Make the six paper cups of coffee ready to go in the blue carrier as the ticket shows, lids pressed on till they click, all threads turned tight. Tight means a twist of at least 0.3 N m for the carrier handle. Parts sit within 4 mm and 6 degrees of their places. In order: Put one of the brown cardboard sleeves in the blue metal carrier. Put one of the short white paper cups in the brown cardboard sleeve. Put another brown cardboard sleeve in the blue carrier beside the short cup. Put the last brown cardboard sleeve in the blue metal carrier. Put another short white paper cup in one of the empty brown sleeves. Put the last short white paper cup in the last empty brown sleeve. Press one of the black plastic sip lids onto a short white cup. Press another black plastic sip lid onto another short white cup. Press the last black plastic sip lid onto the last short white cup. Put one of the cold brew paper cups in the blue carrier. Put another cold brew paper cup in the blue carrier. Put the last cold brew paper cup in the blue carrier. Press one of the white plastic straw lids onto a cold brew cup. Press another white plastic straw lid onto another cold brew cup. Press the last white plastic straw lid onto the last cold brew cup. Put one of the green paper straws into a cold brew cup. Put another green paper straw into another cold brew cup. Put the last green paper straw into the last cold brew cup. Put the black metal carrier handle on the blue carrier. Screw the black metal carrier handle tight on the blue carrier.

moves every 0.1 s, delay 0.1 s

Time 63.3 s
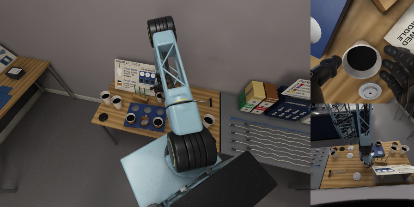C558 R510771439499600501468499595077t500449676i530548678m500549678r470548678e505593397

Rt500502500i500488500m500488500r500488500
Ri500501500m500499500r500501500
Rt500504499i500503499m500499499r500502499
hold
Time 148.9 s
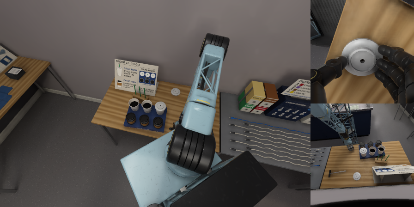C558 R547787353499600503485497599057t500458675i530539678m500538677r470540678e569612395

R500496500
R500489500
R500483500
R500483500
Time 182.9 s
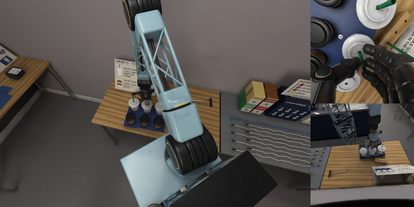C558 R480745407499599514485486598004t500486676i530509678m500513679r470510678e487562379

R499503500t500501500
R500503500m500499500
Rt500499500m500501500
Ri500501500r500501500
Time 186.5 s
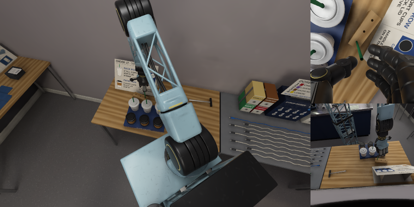C558 R475741438498599514485485598019t500478676i530520678m500520678r470520678e480567379

R499515500
R500507499t500506500i500495500m500495500r500495500
Rt500506500i500495500m500495500r500495500
R500500500t500506500i500495500m500495500r500495500
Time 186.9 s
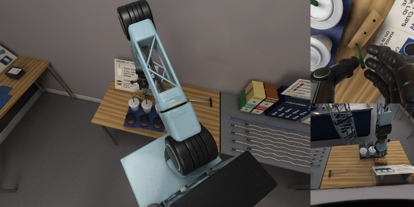C558 R474748438498599514485486598009t500484676i530515678m500516678r470515678e480573382

Rt500501500i500495500m500499500r500495500
Ri500495500r500495500
Rt500504499i500500499m500497499r500500499
hold
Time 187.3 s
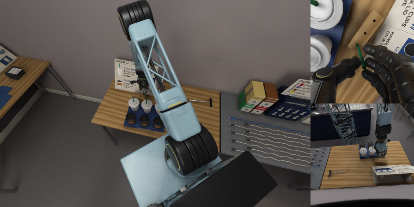C558 R474748438498599515485485598006t500486677i530509678m500515679r470509678e480573382

R500496500i500501500m500496499r500501500
R500488500
R500478500
R501469499
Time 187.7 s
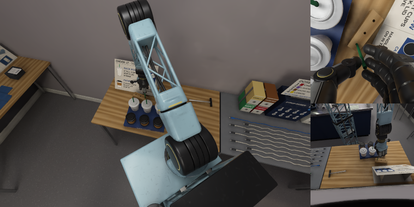C558 R474745438498599515485485598004t500488677i530510678m500515679r470510678e480569380

R500468500
R500473500
R500483500
hold
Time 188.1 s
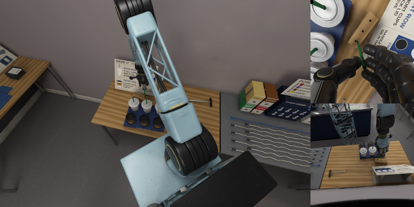C558 R474734438498599515485485598004t500488677i530510678m500515679r470510678e480562376

hold
hold
hold
R500492499
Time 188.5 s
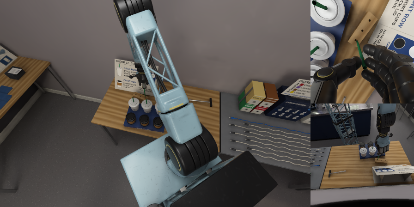C558 R475732438498599515485485598004t500488677i530510678m500515679r470510678e480561375

R501483499
R504470496
R508464492
R515463486
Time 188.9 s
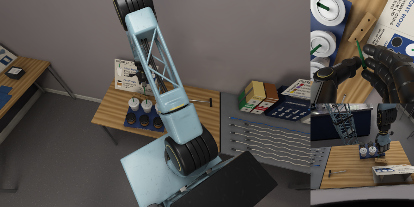C558 R475726437498599515485485598004t500488677i530510678m500515679r470510678e481556372

R521467480499500500500
R529475472
R535481467
R540487462
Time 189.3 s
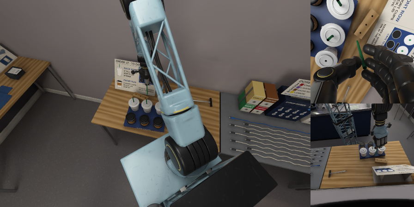C558 R483713429498599515485485598004t500488677i530510678m500515679r470510678e487542364

R542490460
R543492459
R541492461
R535496467499500499500
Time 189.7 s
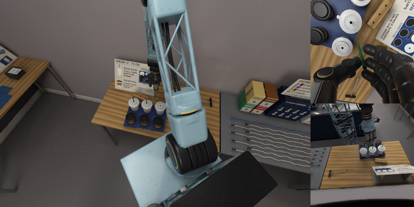C558 R501708411498599515485485598004t500488677i530510678m500515679r470510678e506530358

R527502474
R515509485
R507512493
R502509498499500500500
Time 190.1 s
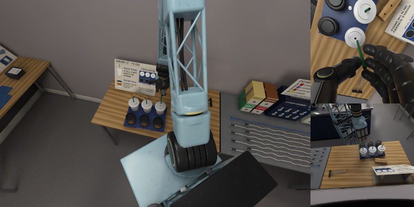C558 R510708403498599514485485598004t500488677i530510678m500515679r470510678e513529358

hold
R500500500
hold
hold
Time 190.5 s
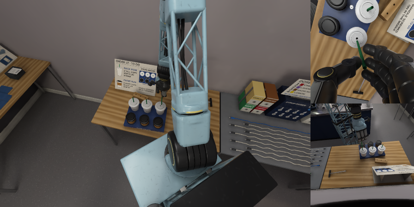C558 R511711402498599514485486598004t500488677i530510678m500515679r470510678e514531360

R496503500
R493505499
R493508499
R497509499
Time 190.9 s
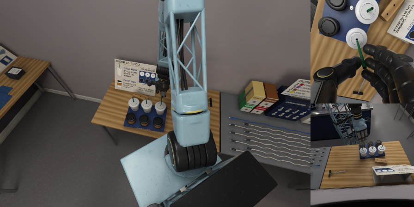C558 R509712402498599514484486598004t500488677i530510678m500515679r470510678e512532361

R500511500
R501514500
R500524500
R499533500
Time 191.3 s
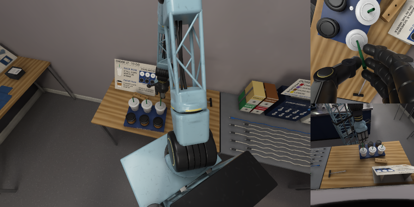C558 R509717402499599513485486598004t500488677i530510678m500515679r470510678e513537367

R500540500
R500541501
R500539500e508536529
R500535500e508533525
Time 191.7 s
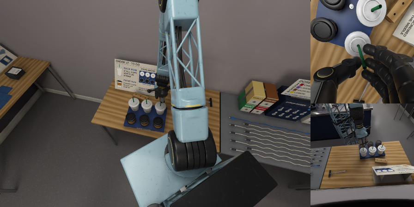C558 R508733402499599513485487598004t500488677i530510678m500515679r470510678e516551379

R500529500e507528520
R500523499e506522514
R500513500e505513508
R500505500e503506503
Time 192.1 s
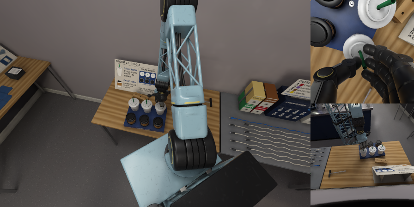C558 R508744402499599513485487598004t500488677i530510678m500515679r470510678e517560384

R500502500e502502502
R500504499500500499500t500502499e502504503
Rt500501500m500499500e501503502
Rt500499500m500501500
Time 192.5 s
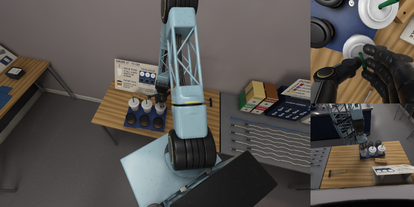C558 R508746402499599514485486598004t500488677i530510678m500515679r470510678e518562386

Ri500501500r500501500
Rt500498500i500502500m500501500r500502500
Rt500498500m500501500
Rt500496500i500504500m500503500r500504500
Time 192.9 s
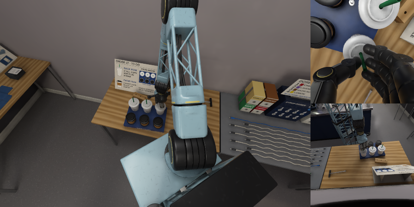C558 R508746402499599514485487598006t500486677i530511678m500516679r470511678e518562386

Rt500494499i500506500m500505499r500506500
Rm500503499
Rm500500499
Rt500499500m500498500
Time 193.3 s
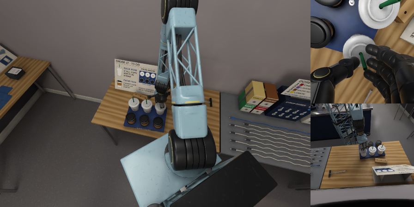C558 R508746402499599513485487598015t500481676i530516678m500520678r470516678e518562386

hold
Rm500498500
hold
hold
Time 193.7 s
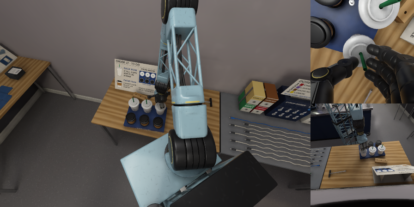C558 R508746402499599513485487598014t500481676i530517678m500518678r470517678e518562386

R500492500t500497500i500503500m500503500r500503500
R500482500
R500470500
R501465500500501500500m500501500
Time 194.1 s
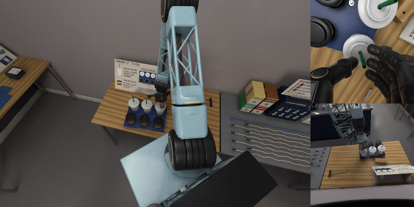C558 R508743401499599513485487598017t500479676i530519678m500519678r470519678e518559384

R507473502499502500500t500496500i500504500m500503500r500504500
R515488504499502500500t500493500i500507500m500507500r500507500
R529504508499502500500t500490500i500510500m500510500r500510500
R541512511498503500500t500489500i500511500m500511500r500511500
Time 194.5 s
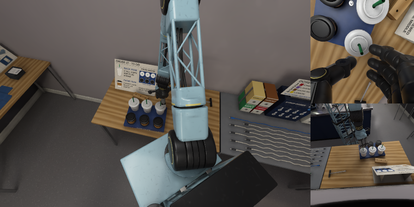C558 R511733403500599513486487598024t500475676i530523678m500523678r470522678e518549378

R551517512498504500500t500488500i500512500m500512500r500512500
R555519513499504500500t500488500i500512500m500512500r500512500
R556520513499504501500t500488500i500512500m500512500r500512500
R556519514499504501500t500488500i500511500m500511500r500512500
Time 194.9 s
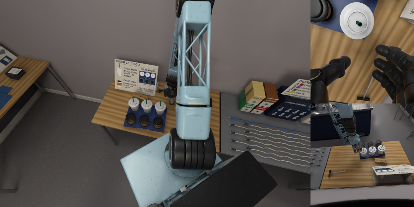C558 R533740407500599511492489599054t500461676i530538678m500538678r470538678e538557383

R556518514499504500500t500487500i500512500m500511500r500512500
R556519513499504500500t500487500i500512500m500512500r500512500
R556519513499504500500t500487500i500512500m500512500r500512500
R557519513499504500500t500488500i500511500m500511500r500511500
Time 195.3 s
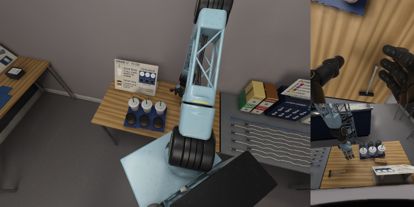C558 R555748413500600509497491600082t500447676i530552678m500552679r470552678e555566384

R556519513499504500500
R555519514499504500500
R555518514499504500500
R556518513499504499500
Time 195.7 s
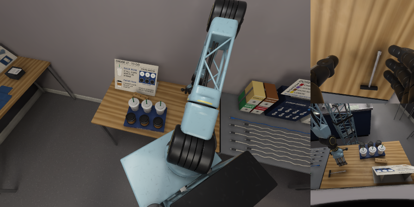C558 R578755418500600507503493600099t500438676i530561678m500560679r470561678e569576385

R556519513499504499500
R555519513499504500500
R556519513499504500500
R557519513499504500500
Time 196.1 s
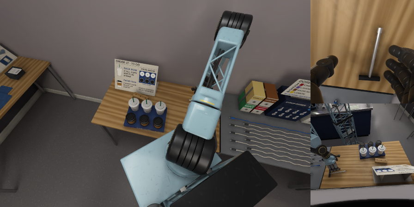C558 R598762422500600505507495600100t500437676i530561678m500560679r470561678e577584384

R555519514499504500500e521533499
R553519514500504499500
R548519512500504499500
R539519509500503499500
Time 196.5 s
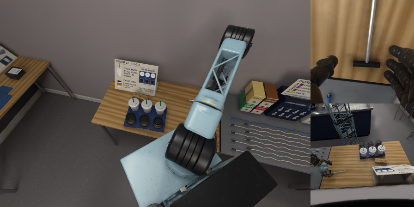C558 R623771428500600502514498599100t500437676i530561678m500560679r470561678e588602383

R524519506500503500500
R511517503
R502511501
R500504499500500499500
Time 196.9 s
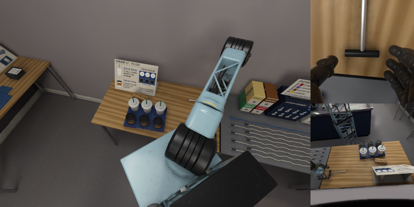C558 R631779430499600502517499598100t500437676i530561678m500560679r470561678e591611383

hold
hold
hold
hold
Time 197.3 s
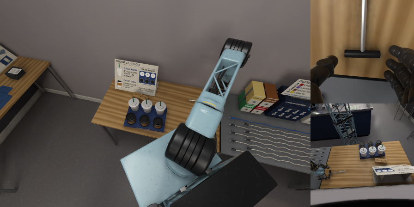C558 R632779430500600501517499598100t500437676i530561678m500560679r470561678e591611383

R499505501500499500500
R498511501
R498519501500499500500
R499522501t500504500i500499500m500500499r500499500
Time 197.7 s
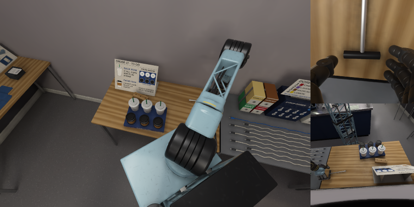C558 R631782430500600501516499599100t500437676i530561678m500560679r470561678e591615384

R500520500500499500500t500507500i500495500m500496500r500495500
R500514500t500510500i500492500m500493500r500492500
R500507500t500510500i500489500m500490500r500489500
Rt500496500i500489500m500489500r500489500
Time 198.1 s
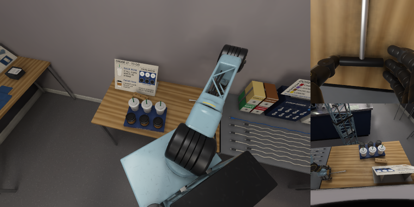C558 R631789430500600501515499599092t500442676i530557678m500557678r470557678e591621384

Rt500497500i500501500m500501500r500501500
Rt500501500i500503500m500501500r500503500
R499502498501500500500i500505500m500503500
Rt500506500i500499500m500497500r500498500
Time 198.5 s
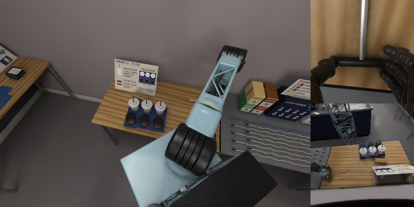C558 R631789431500600501515499599089t500441676i530551678m500554678r470552678e591621384

hold
Ri500497500
Rt500505500m500496500r500498500
R499498500
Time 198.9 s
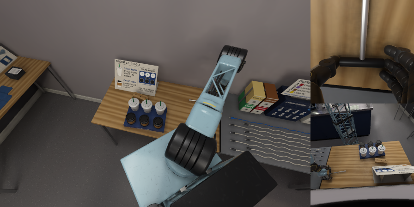C558 R631789431500600501515499599088t500443676i530551678m500554678r470551678e591621384

R498491500t500506500m500496500
R497479503501499502500i500498500m500495500r500498500
R495466507501497505500
R492458511501494509500m500494500
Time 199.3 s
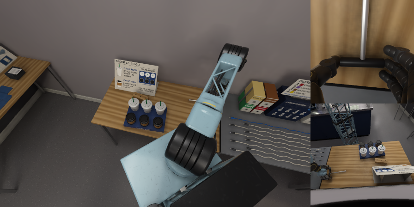C558 R630786431499600502515498599086t500445676i530550678m500554678r470549678e592617383

R488455515501491513500
R484454516500490516500
R479456516500490517500
R473458514499490517500
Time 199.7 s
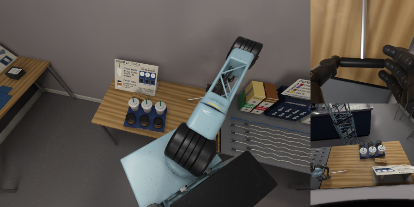C558 R625768436484599502504498600086t500445676i530549678m500554678r470548678e598606378

R468461513499489517500
R467465510498490516500
R466470507498490515500
R469477503498492513500
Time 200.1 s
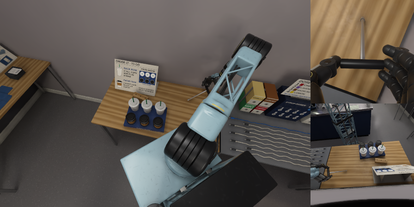C558 R613753442463593498490498600086t500445676i530549678m500554678r470548678e602602375

R477484502498494510500
R487491500499497507500
R494497500
hold
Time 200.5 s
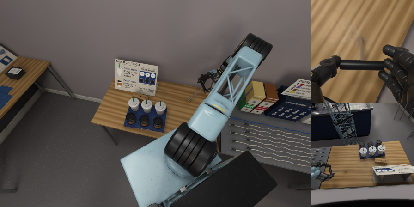C558 R603745443451587492482498598086t500445676i530549678m500554678r470548678e602603374

hold
hold
Rt500506500i500498500m500493500r500498500
Rt500511499i500496499m500490499r500496499
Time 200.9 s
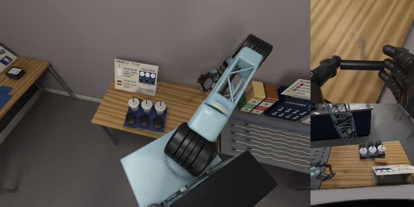C558 R603745443450587492482498598086t500445676i530549678m500554678r470548678e602603374

Rt500514499i500494499m500488499r500495499
hold
R500498500t500514499i500495500m500485499r500495500
R500492500i500496500m500483499
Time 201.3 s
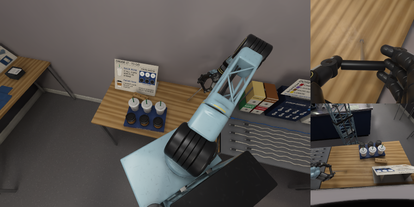C558 R603745443450587492482498598085t500448676i530544677m500556678r470544677e602603374

R499484500t500514499m500482499r500496500
R498473499i500498500
R496464497500499500500
R494456495500498499500
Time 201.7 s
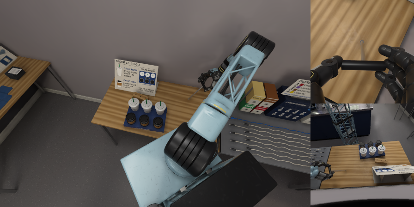C558 R603738443451587493482498598084t500448676i530540677m500556678r470540678e601594372

R489454492500497499500
R484456490500495499500
R480461487501494498500
R476466484501493498500
